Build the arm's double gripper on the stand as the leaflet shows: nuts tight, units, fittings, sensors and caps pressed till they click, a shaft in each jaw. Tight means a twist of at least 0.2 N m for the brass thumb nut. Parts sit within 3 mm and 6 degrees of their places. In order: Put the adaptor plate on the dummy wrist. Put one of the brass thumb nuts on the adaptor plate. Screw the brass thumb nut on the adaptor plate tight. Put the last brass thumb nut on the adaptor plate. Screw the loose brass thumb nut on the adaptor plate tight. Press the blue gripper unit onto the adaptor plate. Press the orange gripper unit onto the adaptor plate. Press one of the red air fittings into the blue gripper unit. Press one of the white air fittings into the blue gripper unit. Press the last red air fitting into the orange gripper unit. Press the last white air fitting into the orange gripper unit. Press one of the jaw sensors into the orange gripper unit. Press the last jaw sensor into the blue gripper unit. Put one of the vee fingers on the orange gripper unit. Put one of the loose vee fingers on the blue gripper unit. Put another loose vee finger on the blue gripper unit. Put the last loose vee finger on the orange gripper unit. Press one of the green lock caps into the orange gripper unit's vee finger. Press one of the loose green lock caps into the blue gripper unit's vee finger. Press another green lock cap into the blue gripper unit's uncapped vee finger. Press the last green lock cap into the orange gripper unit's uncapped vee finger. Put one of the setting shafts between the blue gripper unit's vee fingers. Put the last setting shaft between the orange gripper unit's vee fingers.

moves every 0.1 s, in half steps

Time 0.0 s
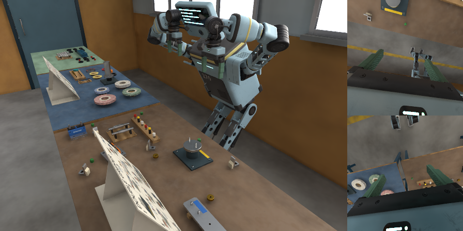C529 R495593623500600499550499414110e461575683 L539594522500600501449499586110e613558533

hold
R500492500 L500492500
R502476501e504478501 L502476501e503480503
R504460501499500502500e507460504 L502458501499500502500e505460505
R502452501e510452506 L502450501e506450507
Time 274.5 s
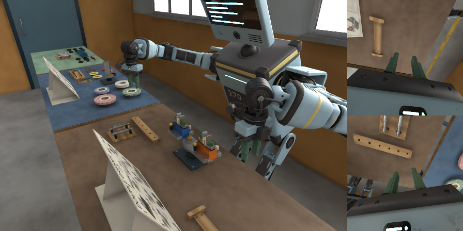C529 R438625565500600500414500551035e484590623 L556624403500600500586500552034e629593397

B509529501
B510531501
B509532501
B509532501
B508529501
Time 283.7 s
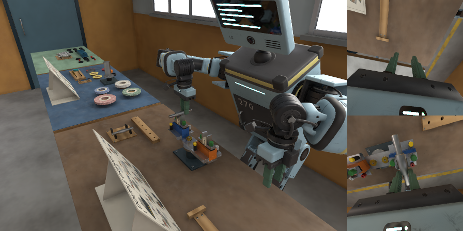C529 R506634501500600501449500586019e483588573 L564624376500600500585500552034e637594371

R501528502
R500522500
R502512499
hold
R500500500
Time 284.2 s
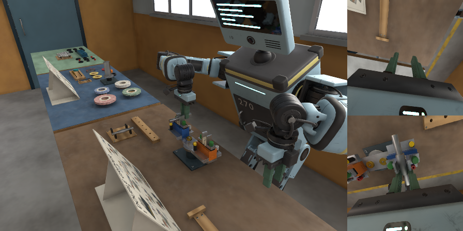C529 R506639501500600500449500586019e483591573 L564624376500600500585500552034e637594371

hold
R500502500500500500518
hold
hold
hold
R500496500
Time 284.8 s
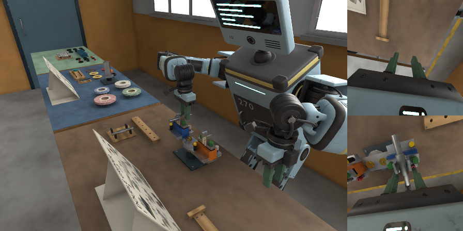C529 R506639501500600500449500586037e483591573 L564625376500600500585500552034e637594371

R500476500
R498456501
R492448502
R481452505e506472509
R453466517
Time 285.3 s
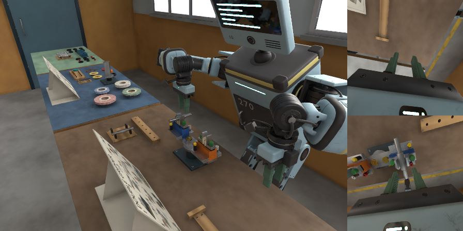C529 R504629501500600500449500586037e484586574 L564624376500600500585500552034e637594371

R426484526
R409502533
R403512532
R403520532
R403526532
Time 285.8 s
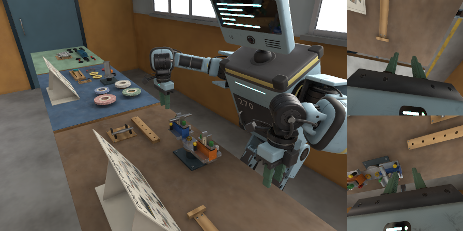C529 R480629509501600500449500586037e486590584 L564625376500600500585500552034e637593371

R404532534
R406536534
R407538531
R408540529e501510502
R408544529501498502500
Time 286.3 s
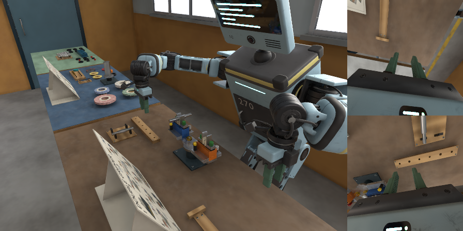C529 R454638518501600500449500586037e486594587 L564624376500600500585500552034e637593371

R410548528
R414556527
R418560526
R433564522
R450564515
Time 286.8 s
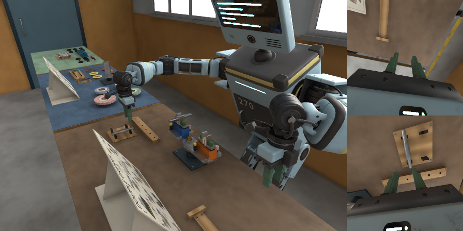C529 R432654526501600501449500586037e484600581 L564624376500600500585500552034e637593371

R472552505
R491538498
R499518498
R500506500
hold
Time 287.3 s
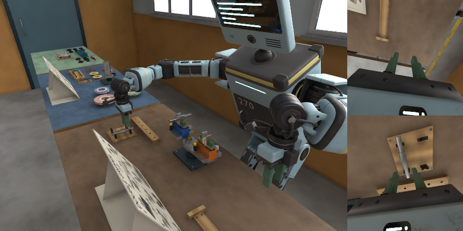C529 R429662527500600501448499586037e484604580 L564624376500600500585500552034e637593371

hold
hold
R501520502
R499540504
R499544504
R500534500
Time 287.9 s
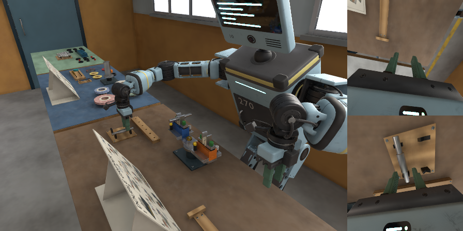C529 R428669527500600501449499586037e484606580 L564625376500600500585500552034e637593371

R499518498
hold
R500500500
hold
hold
R502500499499500498463
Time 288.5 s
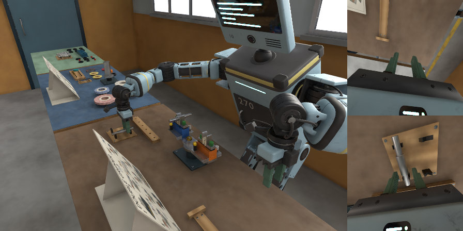C529 R428671527500600501448499586036e484607579 L564624376500600500585500552034e637593371

hold
R500500500
hold
R500486500
R500464500
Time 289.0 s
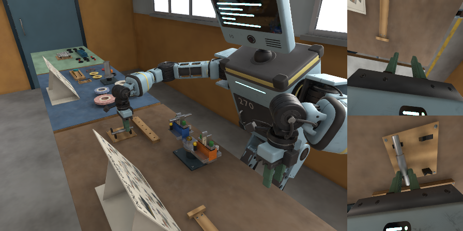C529 R429669527501600501448500586019e484607579 L564625376500600500585500552034e637593371

R507436494
R521414486
R538408473e501458510
R556416462
R570430454500500500500
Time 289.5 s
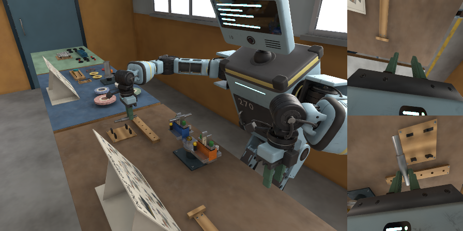C529 R438648521500600501448500586019e484598582 L564625376500600500585500552034e637594371

R575438447
R581448445
R584454442
R585458440
R587464439e496476468
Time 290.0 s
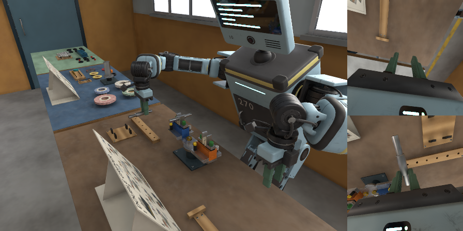C529 R461635505500600500449500586019e484593578 L564625376500600500585500552034e637594371

R589468439
R589472439
R589474439
R589478439
R587480439
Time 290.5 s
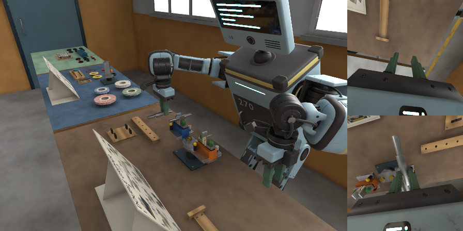C529 R486628489500600500449500586019e483588566 L564624376500600500585500552034e637594371

R589482439
R591482438e507476428
R591486438500498500500e512474422
R591490438e516478421
R591494438500500500500e520482420
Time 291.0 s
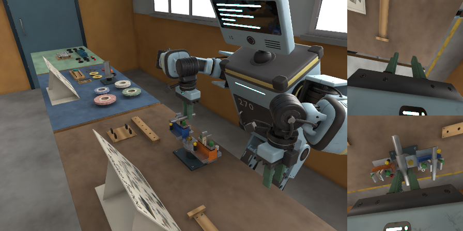C529 R511624472500600501448499585019e485582545 L564624376500600500585500552034e637594371

R589494439
R587502439
R577508446
R558516462
R535522476
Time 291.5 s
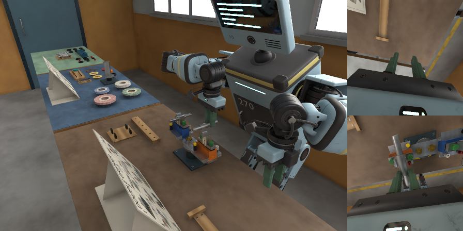C529 R531627458500600501448499585019e493580525 L564625376500600500585500552034e637593371

R514526490
R504522499
R500510500
hold
hold
hold
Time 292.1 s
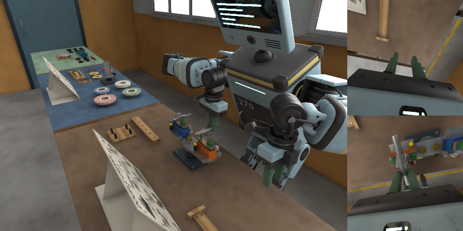C529 R532630458500600501448500585019e493582523 L564624376500600500585500552034e637593371

hold
R500502500
R499508498
R499512498
R498514501
R501520502
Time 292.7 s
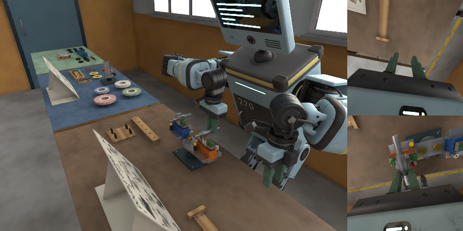C529 R532633457500600501448500585019e493583523 L564625376500600500585500552034e637593371

R500526500
R500526500
R500520500
hold
hold
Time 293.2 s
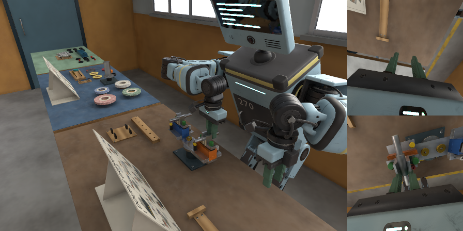C529 R532639457500600501448500585019e492586523 L564624376500600500585500552034e637593371

hold
R500500500
hold
hold
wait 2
R500500500500500500518
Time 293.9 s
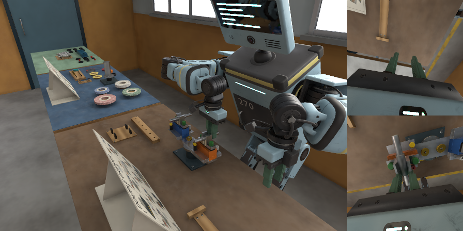C529 R532639458500600501448500585019e492586523 L564624376500600500585500552034e637593371

hold
hold
hold
R500496500
R500476500
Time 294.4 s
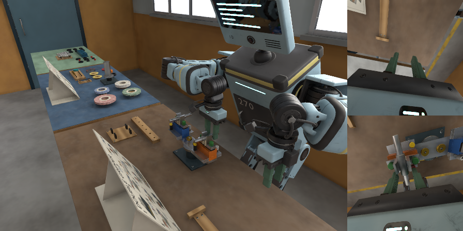C529 R532638458500600501448500585037e492586523 L564625376500600500585500552034e637593371

R501452502
R496428509
R492416523
R483422546
R476440566
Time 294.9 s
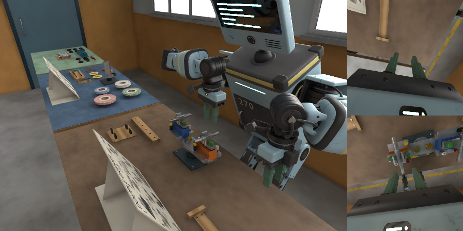C529 R530620463500600500448500586037e492577529 L564625376500600500585500552034e637593371

R473458576
R476474571
R483488552
R488494534
hold
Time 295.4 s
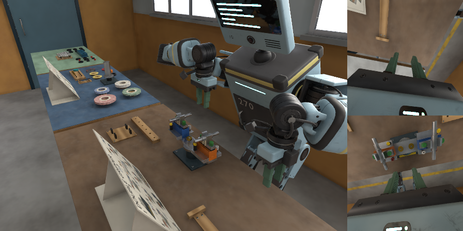C529 R524613479500600500448500585037e488575544 L564624376500600500585500552034e637593371

hold
R500500500
hold
hold
hold
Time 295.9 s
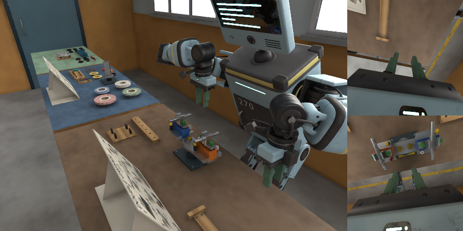C529 R524613479500600501448500585037e487575545 L564624376500600500585500552034e637593371

hold
hold
hold
hold
hold
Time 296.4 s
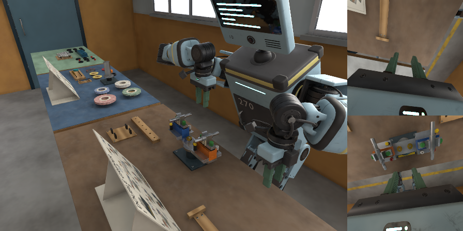C529 R524613479500600501448500585037e487575545 L564624376500600500585500552034e637593371

done
